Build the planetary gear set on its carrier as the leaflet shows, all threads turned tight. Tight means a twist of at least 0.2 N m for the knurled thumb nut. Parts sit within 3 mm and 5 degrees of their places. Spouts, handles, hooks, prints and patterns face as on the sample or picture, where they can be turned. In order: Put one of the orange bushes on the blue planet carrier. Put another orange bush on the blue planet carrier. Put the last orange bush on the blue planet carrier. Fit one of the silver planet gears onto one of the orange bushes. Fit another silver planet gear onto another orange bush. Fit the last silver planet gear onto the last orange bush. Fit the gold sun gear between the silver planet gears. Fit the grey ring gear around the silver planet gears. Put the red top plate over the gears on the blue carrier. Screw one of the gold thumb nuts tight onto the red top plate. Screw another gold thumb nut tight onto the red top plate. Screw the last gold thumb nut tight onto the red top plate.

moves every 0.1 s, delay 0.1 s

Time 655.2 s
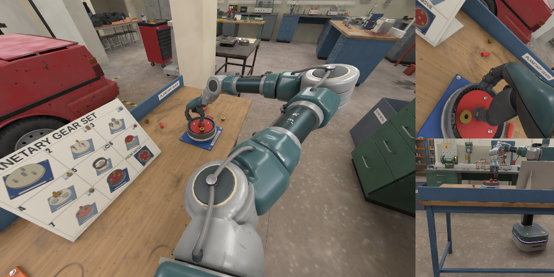C546 R487608388500600500409500541039t515520625i524573626m507574626r490541566l479539560e568538326 E422546

R537505537501509500500
R537506536500509499500
R537506537500508499500
R537506537500508500500
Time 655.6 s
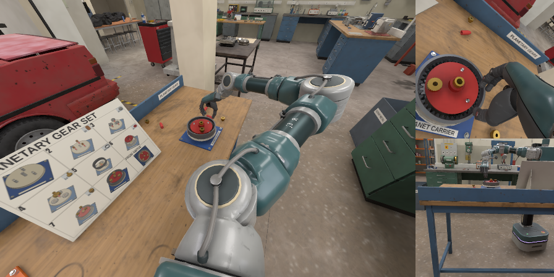C546 R503611404500600499415500552039t515520625i524573626m507574626r490541566l479539560e569543326 E422546

R537505537501509500500
R536506536501509499500
R533509532500508499500
R527512526500507500500
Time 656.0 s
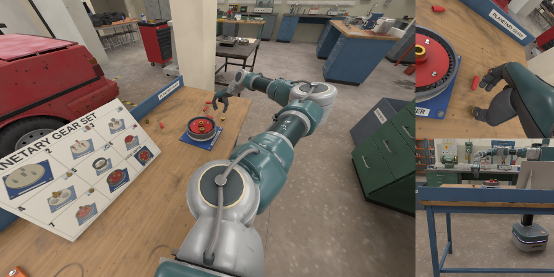C546 R519613420500600500422500562039t515520625i524573626m507574625r490541566l479539560e566549330 E422546

R516516516
R506517506
R500510500
hold
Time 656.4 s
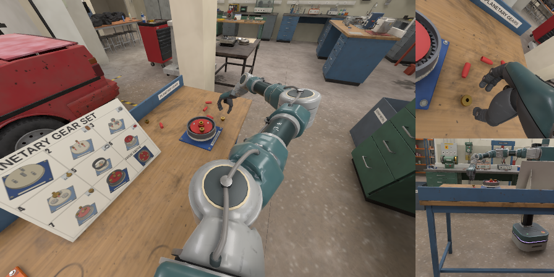C546 R525620426499600499425500566039t515520625i524573626m507574625r490541566l479539560e563555333 E422546

hold
hold
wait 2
R497499500
R496499500
